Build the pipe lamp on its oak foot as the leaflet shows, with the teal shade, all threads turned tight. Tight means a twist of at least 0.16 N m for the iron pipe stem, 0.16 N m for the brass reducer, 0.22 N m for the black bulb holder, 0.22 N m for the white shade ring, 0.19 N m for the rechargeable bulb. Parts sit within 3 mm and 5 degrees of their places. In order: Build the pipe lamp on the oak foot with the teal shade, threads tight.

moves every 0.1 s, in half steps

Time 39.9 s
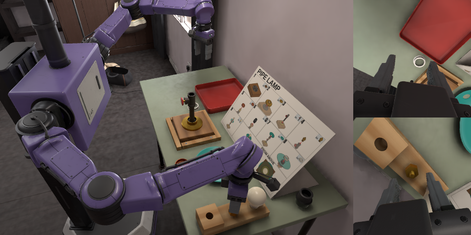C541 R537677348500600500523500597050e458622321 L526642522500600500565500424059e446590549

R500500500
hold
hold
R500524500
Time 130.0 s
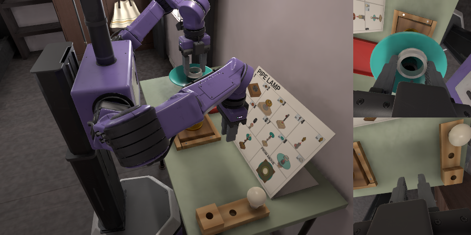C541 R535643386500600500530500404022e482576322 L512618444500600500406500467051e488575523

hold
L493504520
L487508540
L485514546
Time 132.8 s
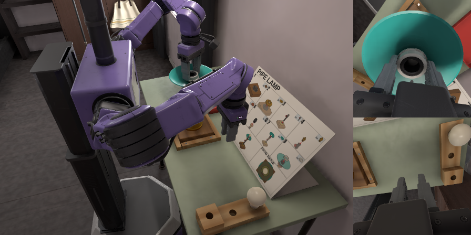C541 R535643385500600500530500404022e482576322 L509626452500600500573500568051e486579532

L500504500500630500500
L498504501500630500500
L498504501500630500500
L500502500500630500500
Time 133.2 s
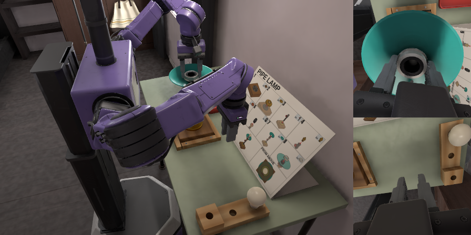C541 R535643385500600500530500404022e482576322 L509626452500600500599500490051e485578532

L500502500500630500500
L500502500500630500500
L500502500500628500500
L500502500500628500500
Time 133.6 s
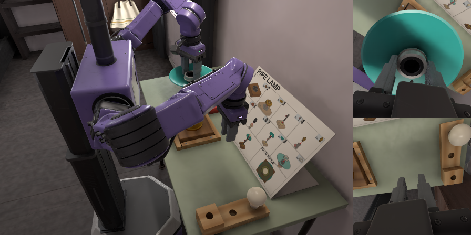C541 R535643385500600500530500404022e482576322 L509626452500600500558500418051e485578532

L500502500500630500500
L500502500500622500500
L500502500500582500500
L500502500500538500500
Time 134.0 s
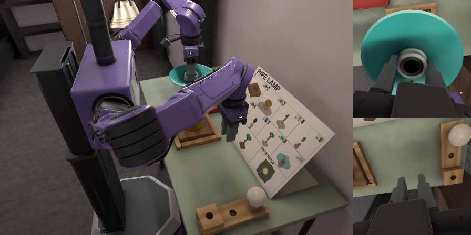C541 R535643385500600500530500404022e482576322 L509626452500600501495501400051e485577532

hold
hold
hold
L500502500500494500515
L500502500500482500500
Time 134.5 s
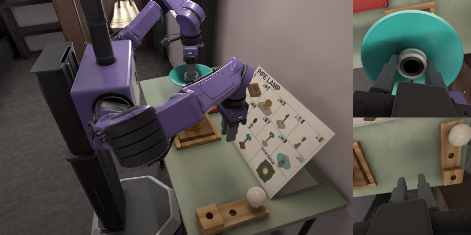C541 R535643385500600500530500404022e482576322 L509627452500600501494501400062e485577532

L500500500500448500500
L500498500498414501500
L500498500498388501500e503508503
L500500500500378500500
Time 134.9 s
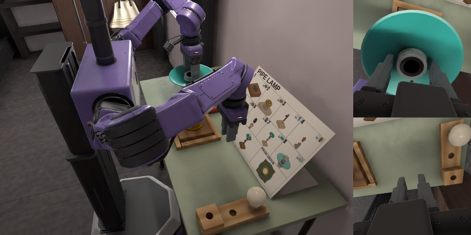C541 R535643385500600500530500404022e482576322 L509627452500600500542500409066e485578532

L501500502500374500500
L500500500500372500500
L500500500500372500500
L500500500500372500500
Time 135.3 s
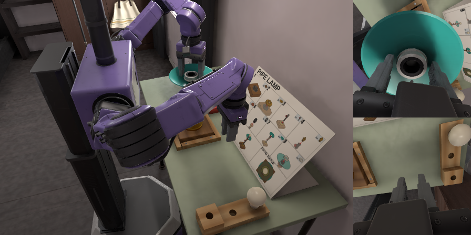C541 R535643385500600500530500404022e481576322 L509627452500600500596500471066e485578532

L500500500500372500500
L500500500500372500500
L498500501500372500500
L498500501502372499500e504506500
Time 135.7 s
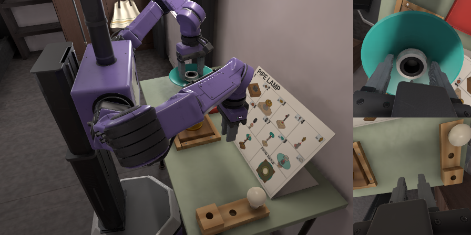C541 R535643385500600500530500404022e482576322 L509627452500600500585500553066e485578532

L500498500502372499500
L500500500500372500500
L500498500500372500500
L500500500500372500500
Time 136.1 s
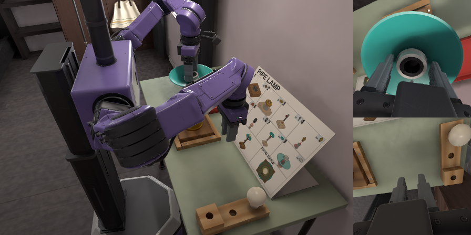C541 R535643385500600500530500404022e481576322 L509626452500600500515500599066e486579532

L500500500500372500500
L500500500500372500500
L500500500500372500500
L500500500500372500500
